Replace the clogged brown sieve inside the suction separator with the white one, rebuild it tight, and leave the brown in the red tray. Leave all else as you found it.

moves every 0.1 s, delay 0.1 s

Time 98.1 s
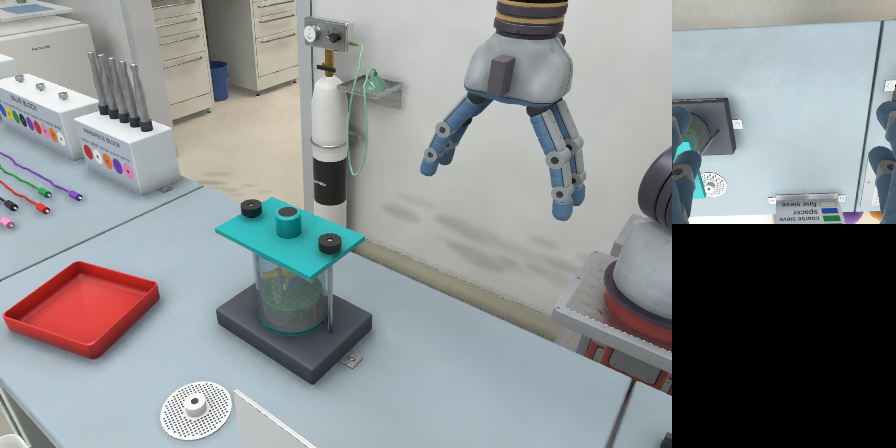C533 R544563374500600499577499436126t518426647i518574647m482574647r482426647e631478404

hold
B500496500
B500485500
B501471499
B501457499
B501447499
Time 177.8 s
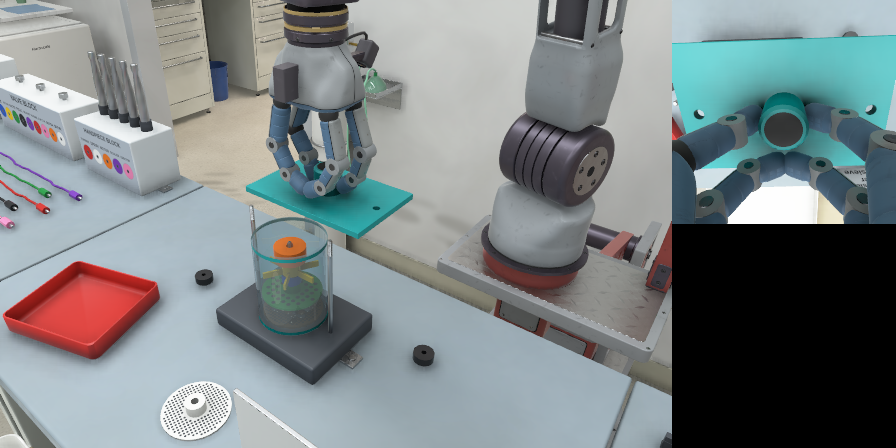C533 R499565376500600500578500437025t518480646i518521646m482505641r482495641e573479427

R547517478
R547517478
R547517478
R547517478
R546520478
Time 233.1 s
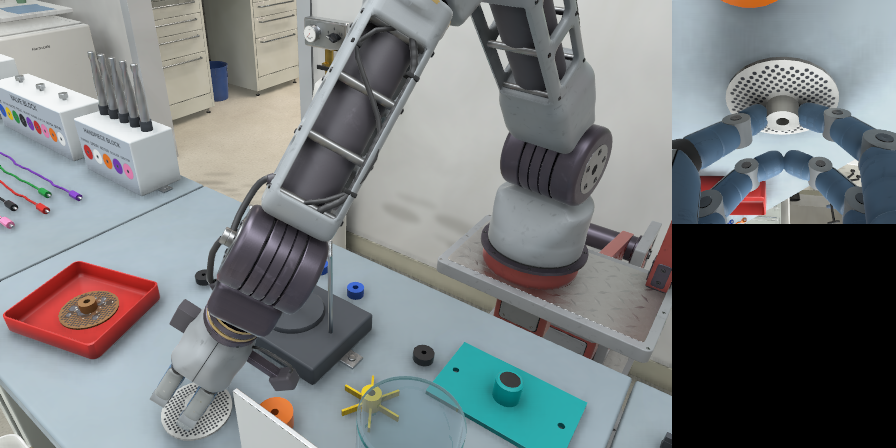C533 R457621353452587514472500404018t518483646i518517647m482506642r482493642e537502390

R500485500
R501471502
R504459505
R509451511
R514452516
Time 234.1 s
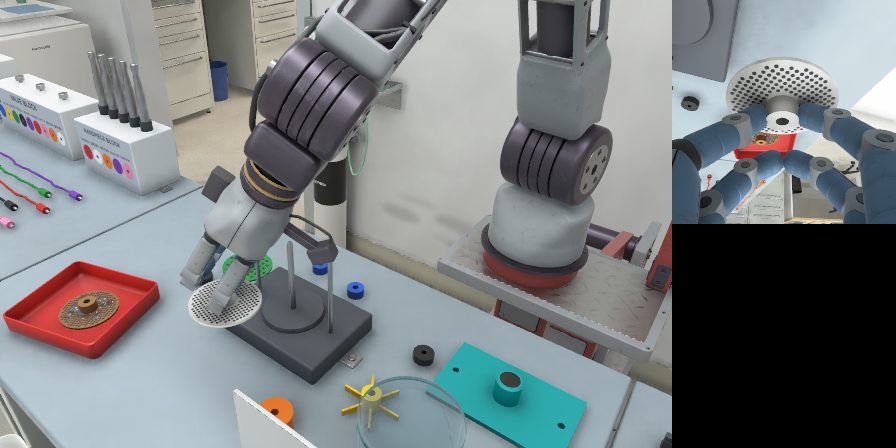C533 R468588366452587514472500404019t518482647i518517647m482507643r482492643e558485410

R516489518500536500500m500500501
R513493515501546499500t500509496i500487495m500498499r500502499
R512493515501549500500t500511496i500484494m500495498r500505498
R512493515501549500500t500513495i500482493m500492496r500507497
R512492516500549500500t500514494i500479491m500491495r500509496
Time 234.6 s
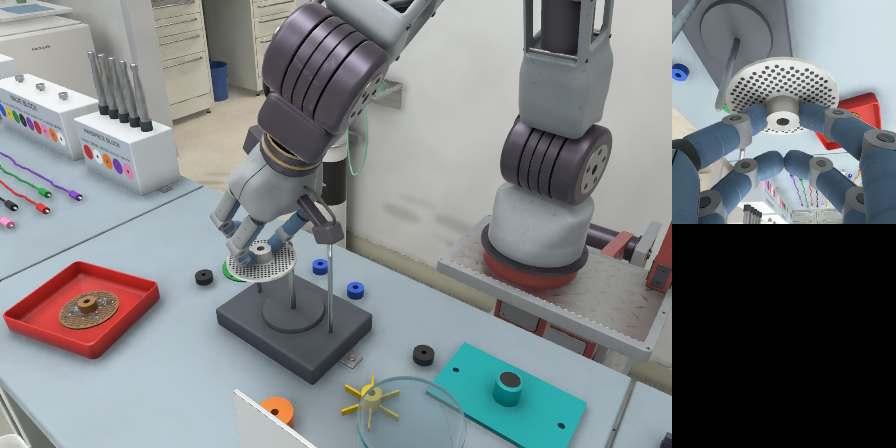C533 R478582377469587539422500437018t518483646i518517646m482506643r482493642e559485410

R512492517500549500500t500516493i500477490m500489495r500510495
R512493517500548500500i500476489m500489494r500511495
R512498517501548500500t500516493
R510504516501547500500
R506510511500541500500
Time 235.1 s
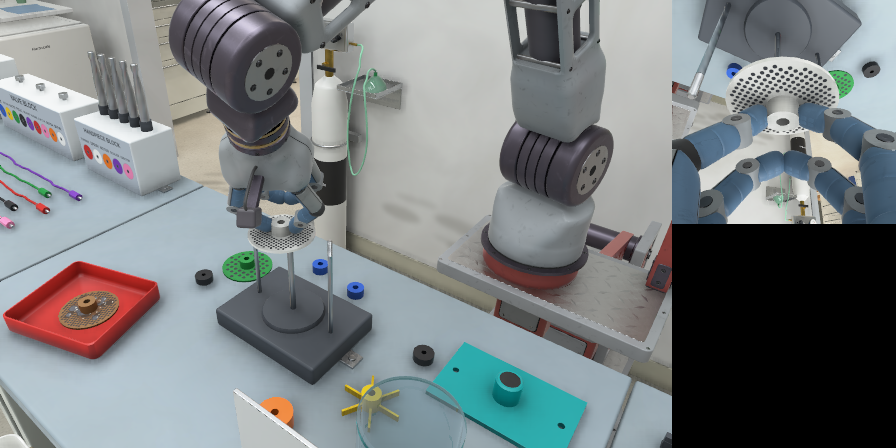C533 R486578386510587549402500520017t518483646i518517646m482505642r482494642e549489407

R503512506500532500500t500515494i500479491m500491496r500509496
R501509502500519500500t500510497i500486495m500498500r500502500
R500504501t500507498i500490497m500502501r500498501
hold
hold
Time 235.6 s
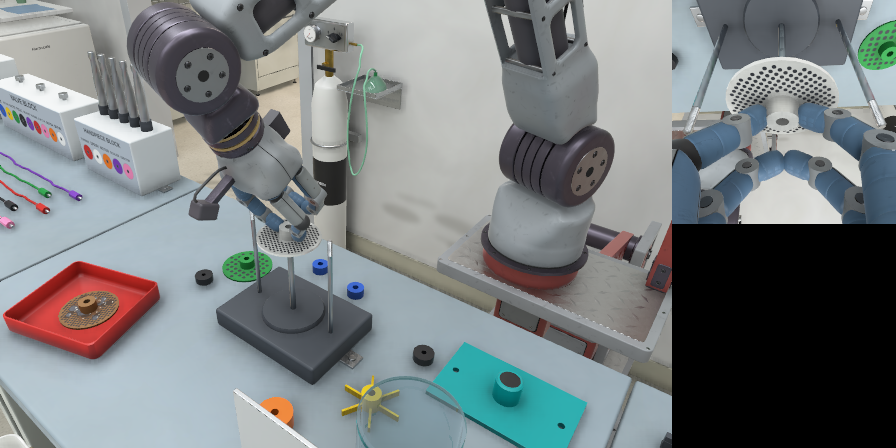C533 R488583389532587539423500563018t518483647i518517646m482506643r482493643e542491409

R500504500
R500508500
R500512500
R500515500
R500522500
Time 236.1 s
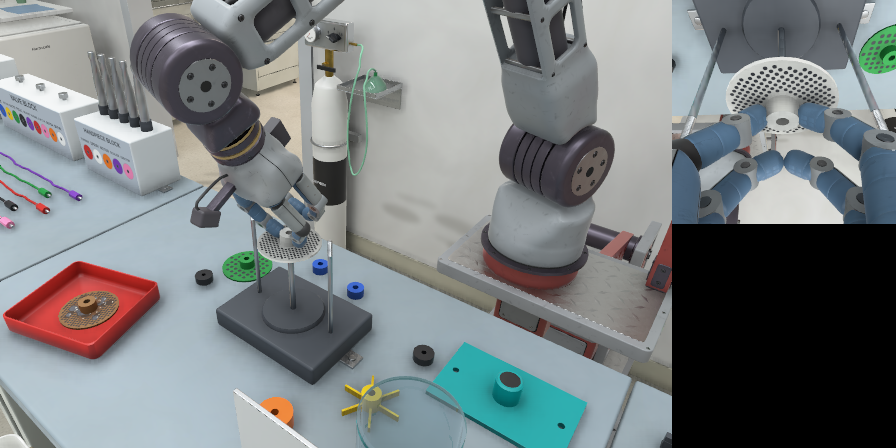C533 R488586389531587539422500563019t518482647i518517647m482507643r482492643e541492408

R500529500
R500534500
R500535500
R500534500
R500532500
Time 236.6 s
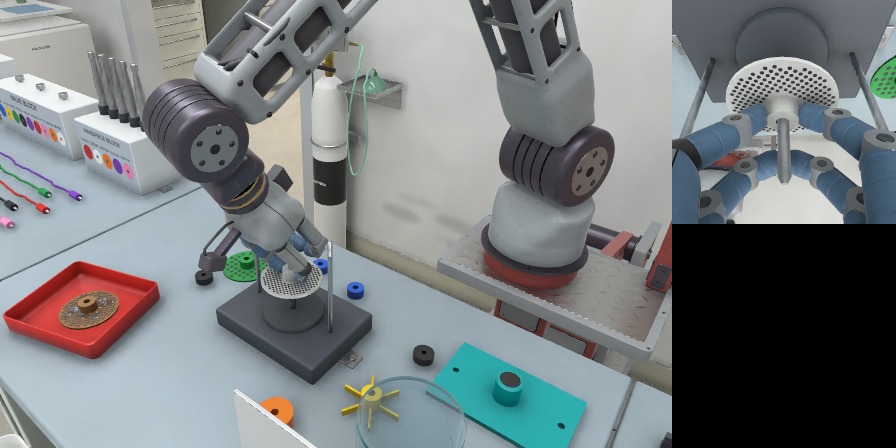C533 R488601389532587539422500563019t518482647i518517647m482507643r482492643e536496405

R500525500
R501517500t500506498i500492498
R501507500t500502499i500497499
R500502500t500499500i500500499
Ri500501500m500501500r500499500
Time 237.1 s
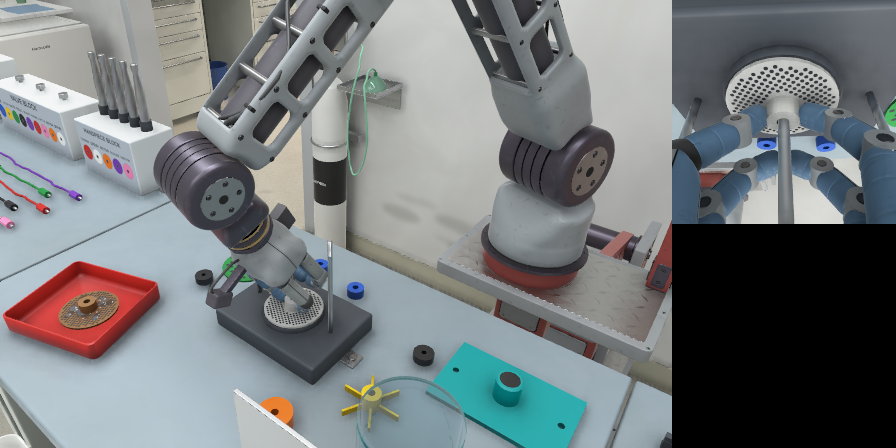C533 R488612389531587539423500563019t518482647i518517647m482507643r482492643e531499402

Rt500499500m500502500r500498500
Rt500498500i500501500
Rt500496500i500503500m500504500r500496500
Rt500492500i500508500m500511502r500490502
Rt501490500i500510500m500513502r500488502
Ri500509500m500512502r500489502
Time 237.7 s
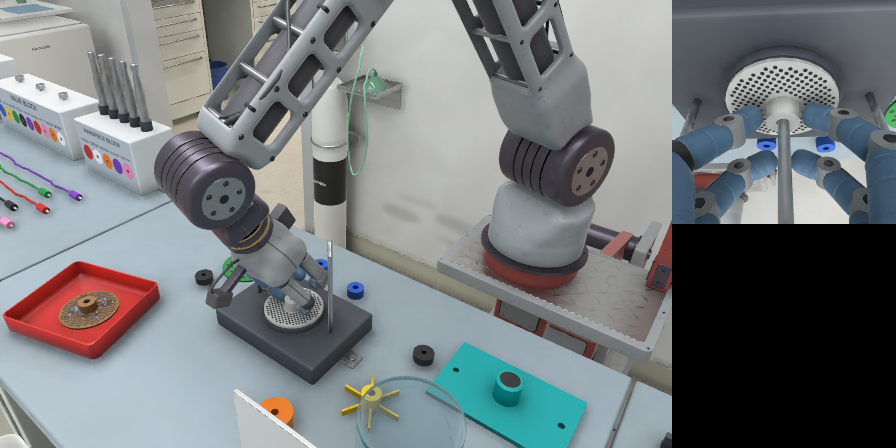C533 R488612389531587539422500563030t518476646i518522646m482515644r482485644e531499402

Rt501494500i500507500m500508502r500493502
Rr500496502
Rt500502500i500499500m500503501r500497501
Rt500505499i500492498m500493498r500507498
Rt500512498i500482496m500484495r500517495
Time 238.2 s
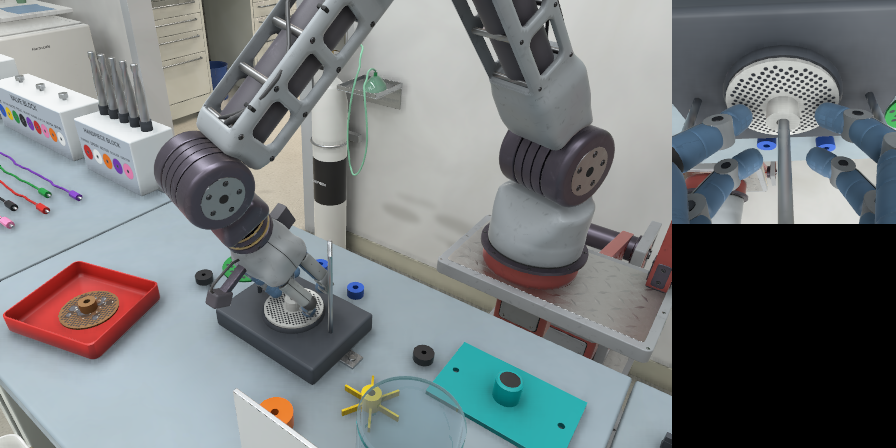C533 R488612389531587539422500563042t519471646i518529646m482525646r482475647e531499402

Rt500517495i500475492m500476491r500524491
Rt500498501i500503502m500507502r500492502
Ri500510504
Rt500491503i500511504r500483505
Rt500496502i500506502
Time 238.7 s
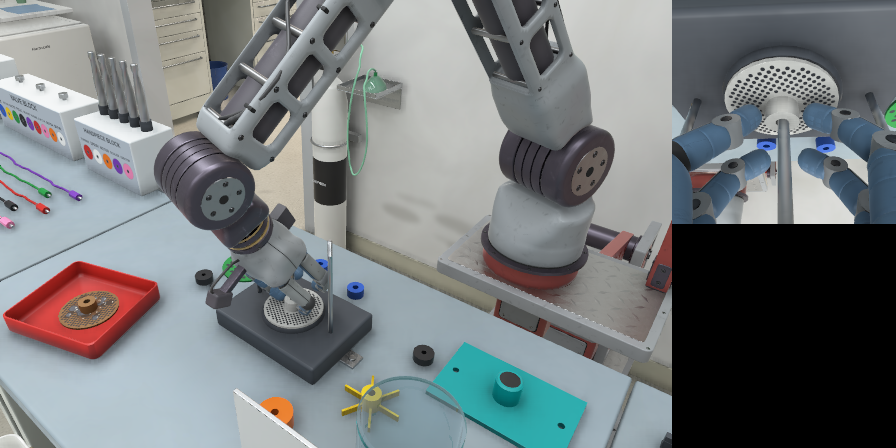C533 R488612389531587539422500563031t519476646i518523646m482521646r482479646e531499402

hold
R500500500t500498500i500504500m500502500
R500495500r500499500
R500487500
R500473500t500501500i500499500
R499462500
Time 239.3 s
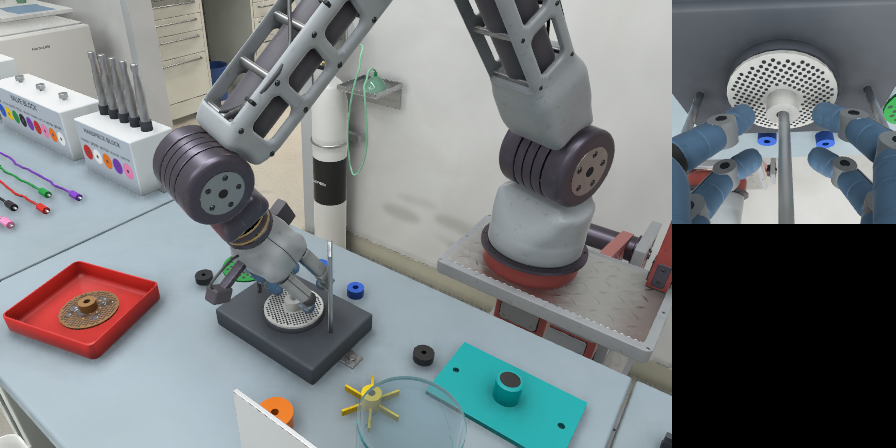C533 R488609389531587539422500563040t519472647i518528647m482526646r482475646e532498403

R499457500
R500456500
R501456501499500501500
R502460502497500502500
R507474506496500503500
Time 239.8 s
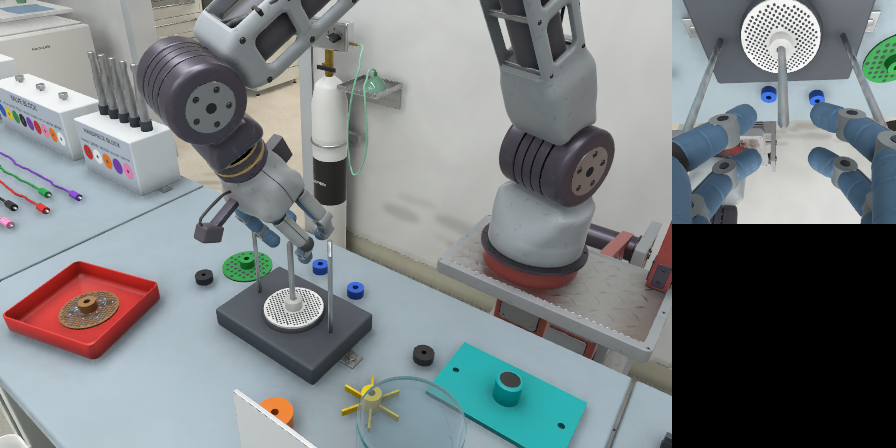C533 R488588389530587538422500563037t519474647i518527647m482526646r482474646e541492408

R512490510495500504500
R517510515493500505500
R522526519491500507500
R526537521490500508500
R527540523489500509500
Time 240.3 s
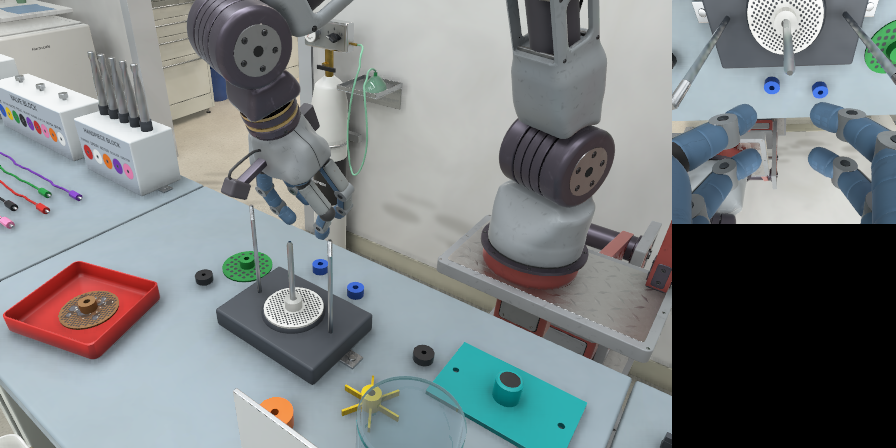C533 R495586395523593528422500563037t519474647i518527647m482526646r482474646e554485417

R527542523488500509500
R527542523488500510500
R524542520489500509500
R519539516490500508500
R511530509492500506500
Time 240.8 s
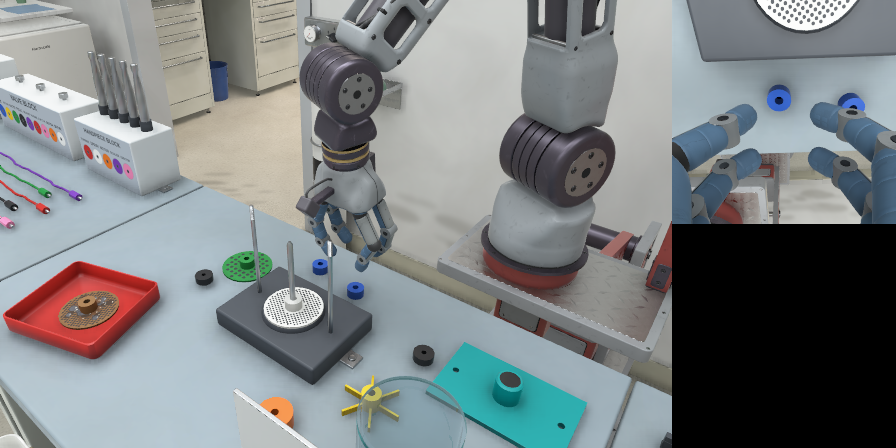C533 R508609406507599508423500563037t519474647i518527647m482526646r482474646e566480427

R505520504495500504500
R501510501
R500503500499499501500
hold
hold
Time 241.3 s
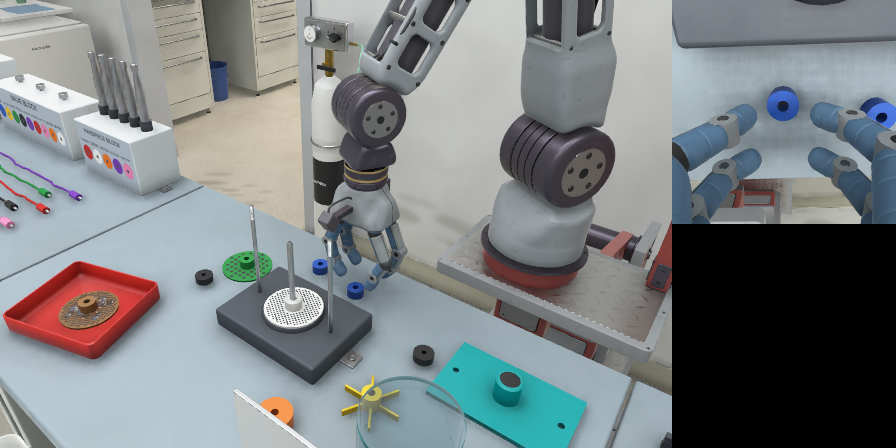C533 R511618408500600500422500563037t519474647i518527647m482526646r482474646e564481427

R499505500
R500511499t500502500i500497500m500499500r500501500
R500514499t500505500i500494500m500495500r500505500
R500512500t500509500i500491500m500492500r500508500
R500507500t500505500i500494500m500490500r500510500
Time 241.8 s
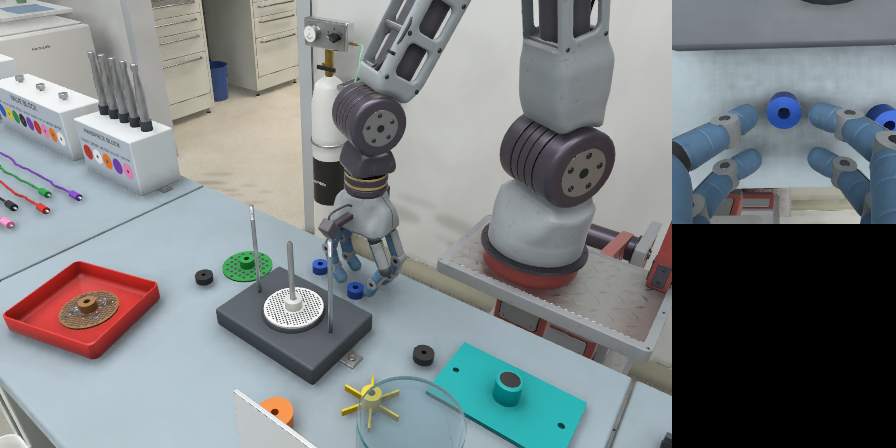C533 R511622408500600500422500563032t519476647i518524647m482525646r482475646e561482426

Rt500505500i500494500m500496500r500505500
Rt500501500i500498499r500501500
Rt500507497i500490496m500493497r500507497
Rt500513495i500481493m500485494r500515494
Rt500517493i500476490m500480491r500520491
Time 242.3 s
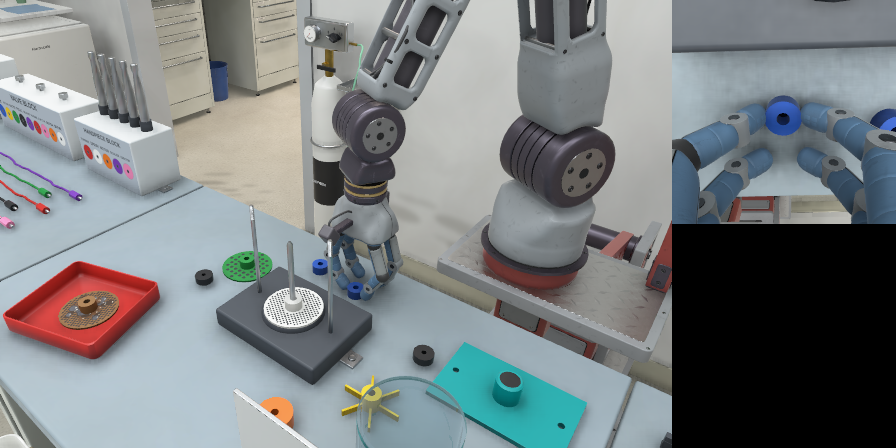C533 R511623408500600500422500563022t519481647i518519647m482516646r482484646e559482425

R500499500
R500493500t500517493i500476490
R499485500t500517493m500490496
R497471498t500512496i500483494m500496499r500504499
R494459496t500508497i500489496m500502501r500498501
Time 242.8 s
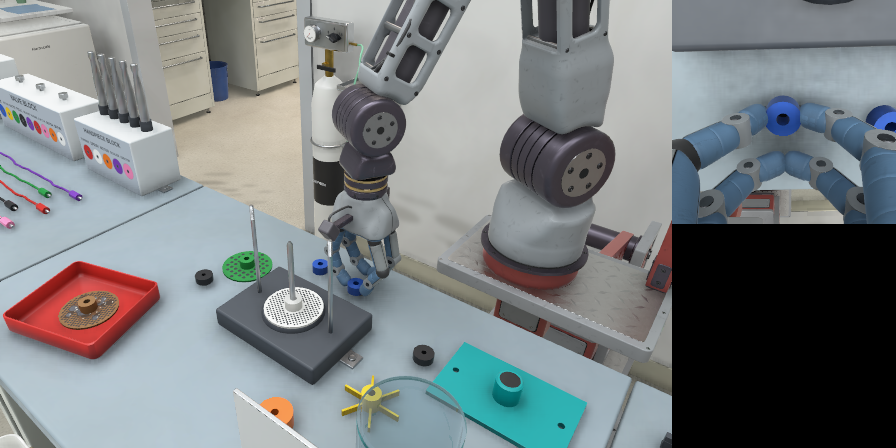C533 R511621408500600500422500563019t519483646i518517646m482506642r482494642e562481426

R488451491
R482451486t500509497i500487496m500500501r500501500
R476454481t500511496i500484494m500497499r500503499
R472459477t500513496i500482494m500494498r500506498
R470463475501501500500t500514495i500480492m500492496r500507497
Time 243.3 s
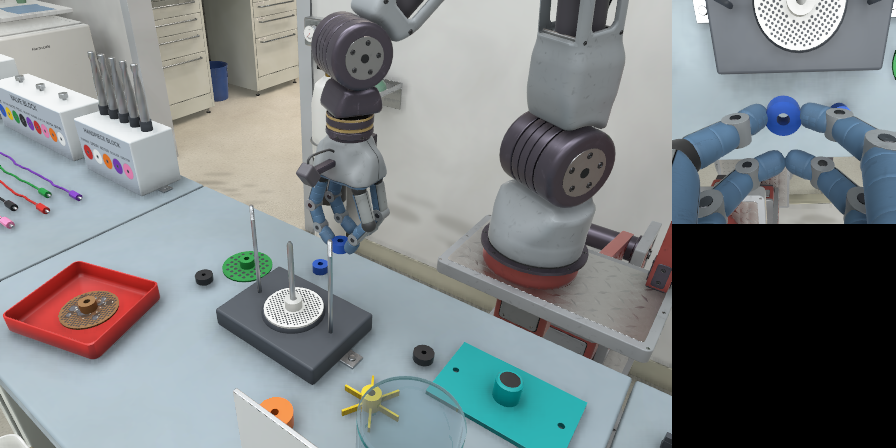C533 R504597402500600500422500563020t519482646i518518647m482507643r482493643e574479430

R470467476t500515494i500478491m500491496r500508496
R475477480500500500500t500512495i500482493m500495498r500504498
R481490485
R489502491t500508497i500488496m500502500r500498500
R495510495t500505498i500491497m500504501r500496501
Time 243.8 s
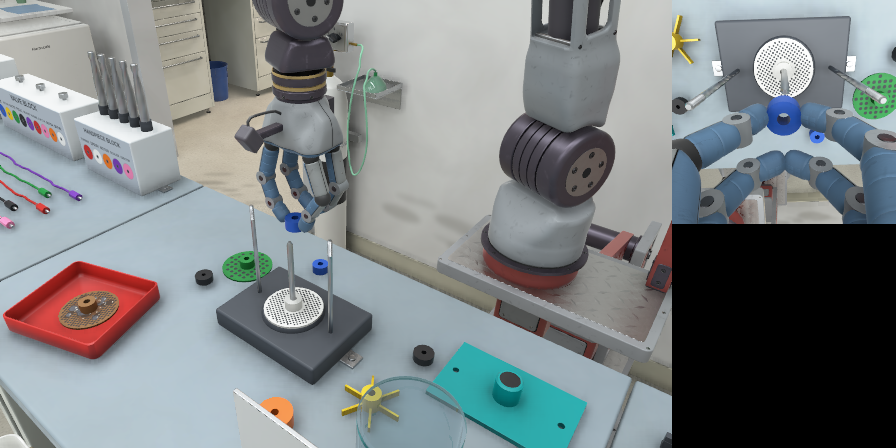C533 R490582391500600500422500563019t519483647i518518647m482506643r482494643e567480426

R499509499
Rt500507498i500490497m500502501r500499501
Rt500509497i500488496m500499500r500501500
Rr500502500
R500500500m500498499
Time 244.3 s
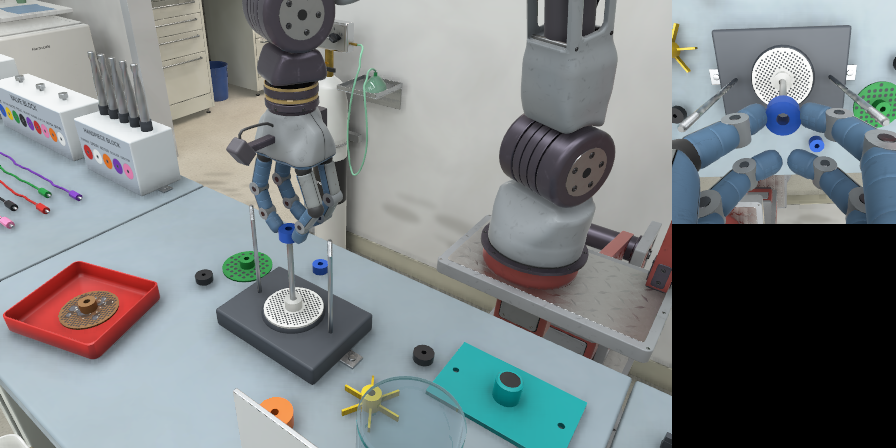C533 R489585390500600500422500563020t519482647i518518647m482509644r482491644e565481425

R500504500
R500507500
R500510500t500508497i500489496
R500512500m500501500r500499500
R500518500i500489497m500501501
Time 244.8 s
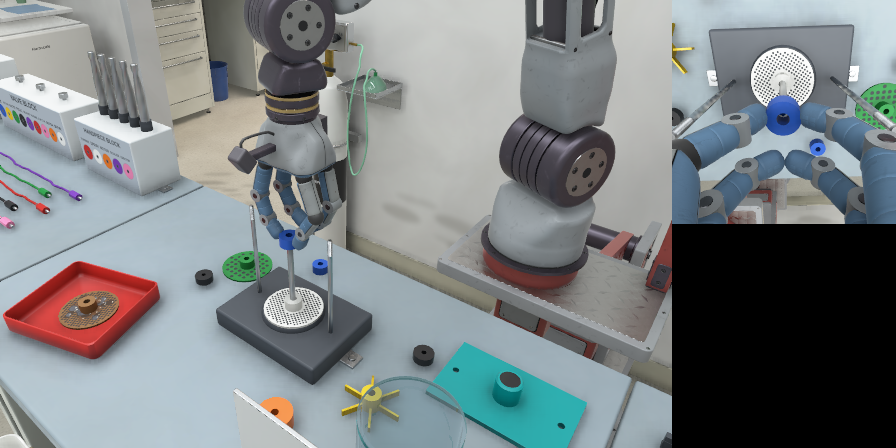C533 R489588390500600500422500563020t519482647i518518647m482508643r482492643e564481425

R500524500
R500529500i500489496
R501530500
R501530500
R501528500
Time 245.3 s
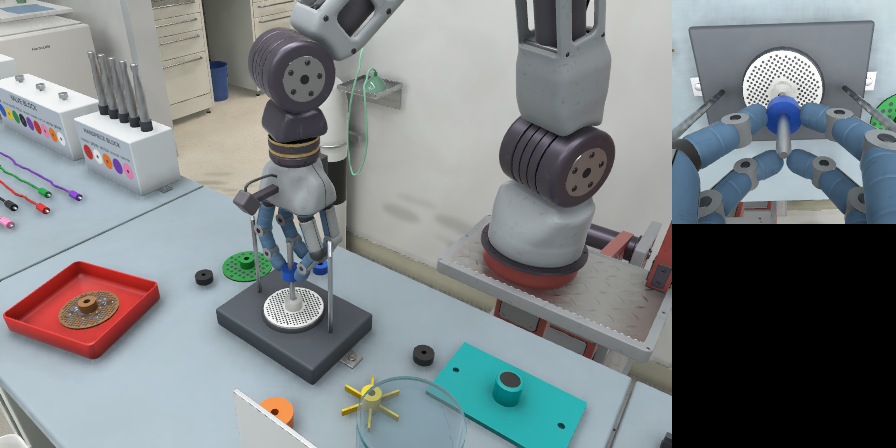C533 R489602390500600500422500563020t519482647i518518647m482509644r482491644e558483422

R500522500
R500514500t500506498i500491498
R500506500t500502499i500497499
Rt500499500i500501500
Rm500501500r500499500
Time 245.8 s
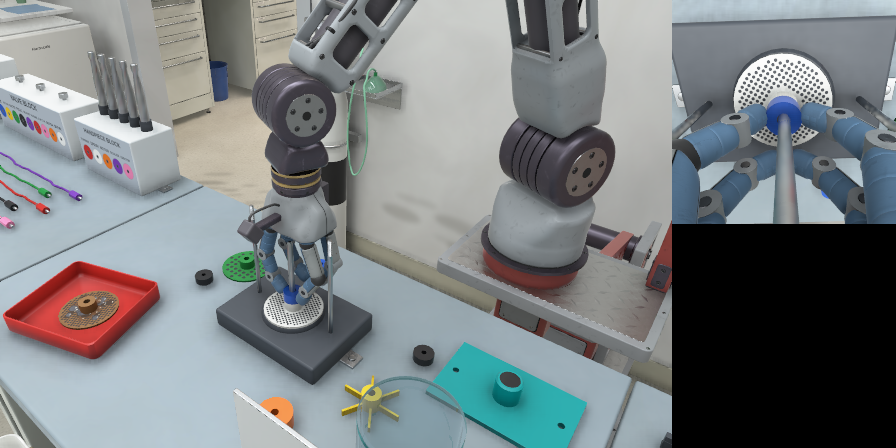C533 R489610390500600500422500563021t519482647i518519647m482509644r482491644e552485419

Rt500499500i500501500m500502500r500498500
Rt500499500
Rt500497500i500503500m500504500r500496500
Rt500494500i500506500m500510502r500490502
Rt500494500m500513502r500487502
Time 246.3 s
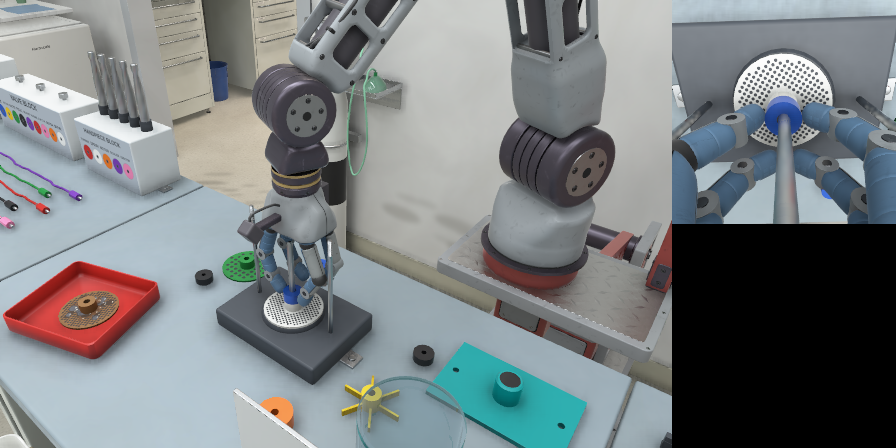C533 R489610390500600500422500563027t519479647i518522647m482512644r482488644e552485419

Rm500511502r500489502
Rm500507501r500492502
Rr500496501
hold
Rm500501500r500499500
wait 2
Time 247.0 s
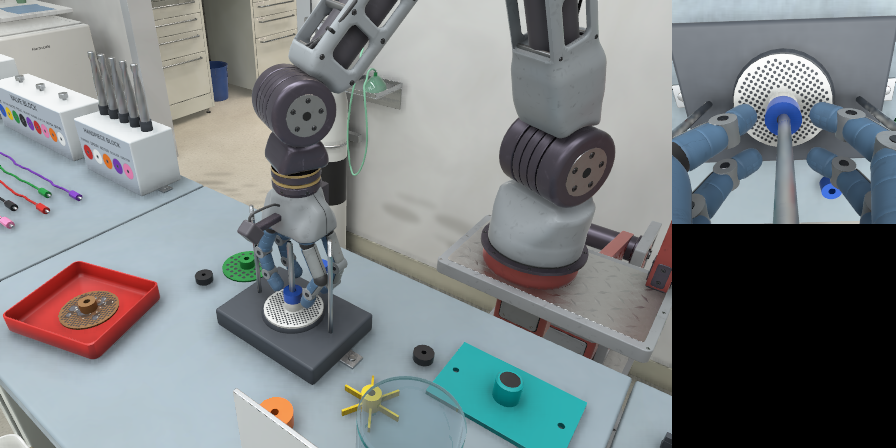C533 R489610390500600500422500563037t519474647i518526647m482525646r482475646e552485419

R500494500t500501500i500499499
R500485500
R500472500
R500463500
R500457500
R499455501
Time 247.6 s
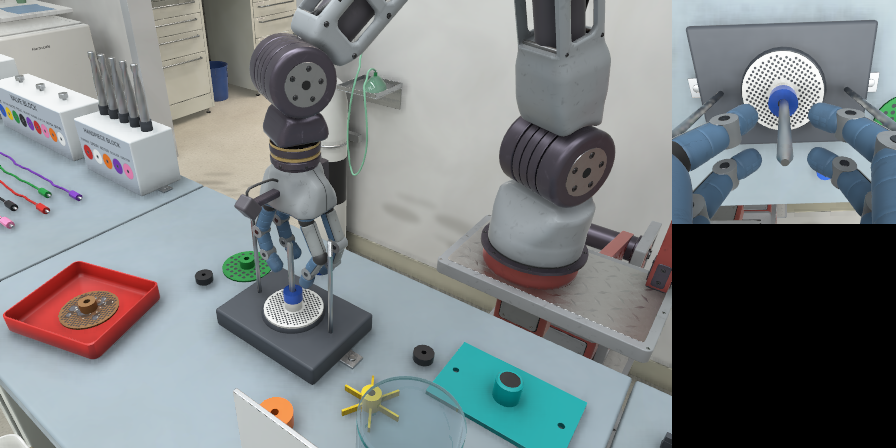C533 R489600390500600500422500563035t519475647i518525646m482525646r482474646e558483422

R498454502
R497455504
R493465510
R489479518
R483499527
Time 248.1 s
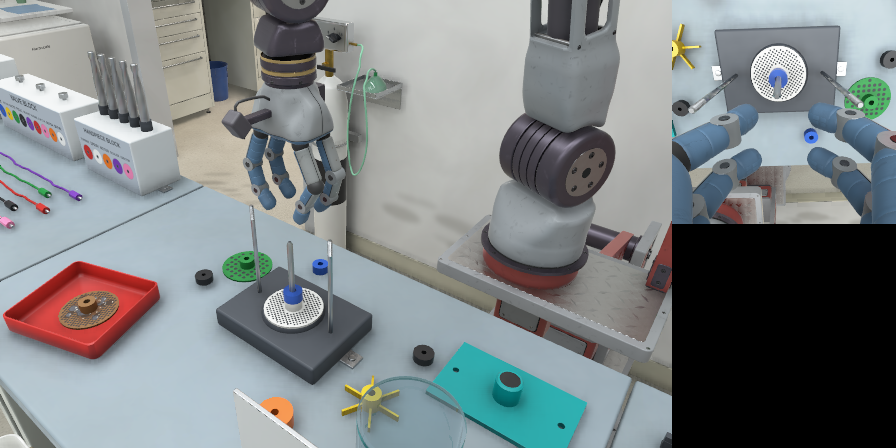C533 R488577392500600500422500563035t519475647i518525646m482525646r482474646e568480427

R479516534
R477528537
R477533537
R478535536
R478537535
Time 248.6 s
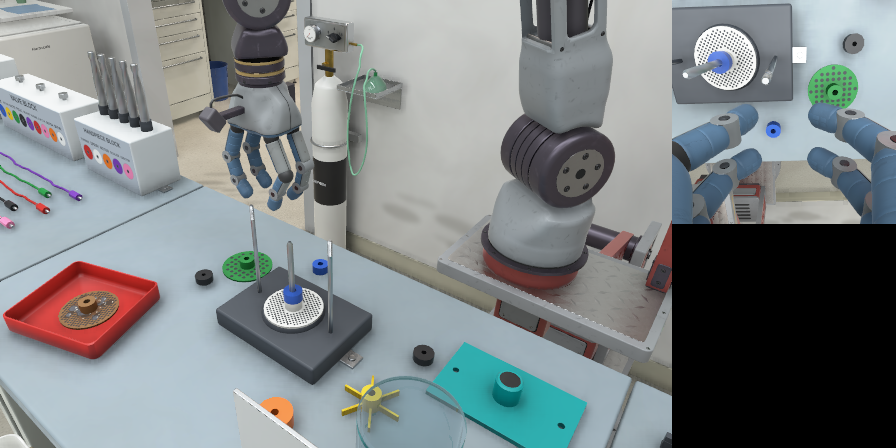C533 R477585409500600500422500563035t519475647i518525646m482525646r482474646e559482429

R481540531
R484545526
R490546518
R494544511
R497533505
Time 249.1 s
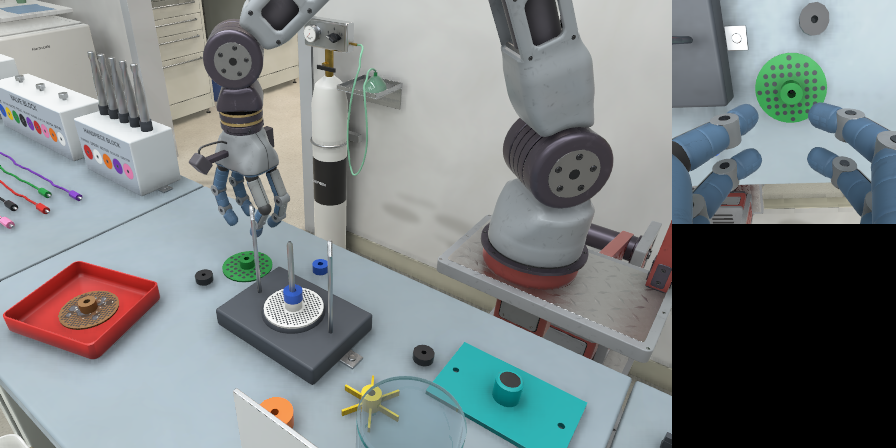C533 R468607424500600500422500563035t519475647i518525646m482525646r482474646e542488431

R499522502500500500500
R500510500
hold
hold
hold
